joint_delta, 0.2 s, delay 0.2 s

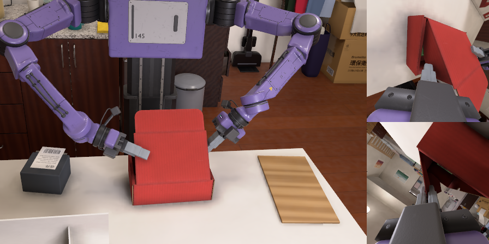R joints 80 49 60 98 28 -29 4, 494 -56 140, 22 91 -34, -70 -10 -70, 9. L joints 91 62 57 111 -50 -38 34, 436 148 124, 4 -64 -76, 4 -76 65, 0. Torso joints 830. Base. Camera 1526 -122 873, -85 15 -51, 13 99 7

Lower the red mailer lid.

R432517554502510508405496 L464498519491483507496500 T502 B500500500
